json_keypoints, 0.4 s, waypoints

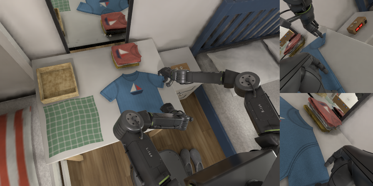R 646 -99 824, 2 0 -100, 98 21 2, 26, tips 13 13 104, 13 65 106, 5 37 62, -8 34 55, -18 33 50. L 430 -35 823, 2 0 -100, -99 12 -2, 26, tips 13 -13 104, 13 -65 105, 5 -36 62, -9 -34 56, -18 -33 50. Base. Camera 265 346 1748, 32 -27 -91, -35 -92 15
{"right": {"points": [643.5, -99.1, 944.2, 623.4, -103.6, 823.8, 668.0, -94.1, 824.7], "thumb": [12.8, 12.6, 104.3], "index": [13.0, 65.1, 105.5], "middle": [5.3, 36.5, 62.5], "ring": [-8.2, 33.7, 55.4], "little": [-18.2, 33.1, 50.3]}, "left": {"points": [428.1, -35.1, 942.8, 407.6, -32.0, 822.5, 452.8, -37.5, 823.3], "thumb": [12.9, -12.6, 104.3], "index": [12.9, -65.1, 105.5], "middle": [5.3, -36.4, 62.5], "ring": [-8.6, -34.1, 55.8], "little": [-17.8, -32.9, 50.3]}, "base": [0.0, 0.0, 0.000]}

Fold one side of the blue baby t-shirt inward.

{"right": {"points": [643.5, -98.8, 936.4, 624.7, -103.5, 815.8, 669.2, -94.0, 817.1], "thumb": [13.0, 12.7, 104.3], "index": [13.2, 65.3, 105.1], "middle": [4.7, 36.5, 62.9], "ring": [-8.2, 33.6, 54.7], "little": [-18.0, 33.1, 50.7]}, "left": {"points": [428.3, -36.0, 934.9, 408.4, -32.9, 814.5, 453.7, -37.9, 815.4], "thumb": [13.0, -12.7, 104.3], "index": [13.1, -65.3, 105.1], "middle": [5.3, -37.0, 62.2], "ring": [-8.6, -34.2, 56.1], "little": [-17.4, -32.8, 50.7]}, "base": [-0.1, 0.0, 0.000]}
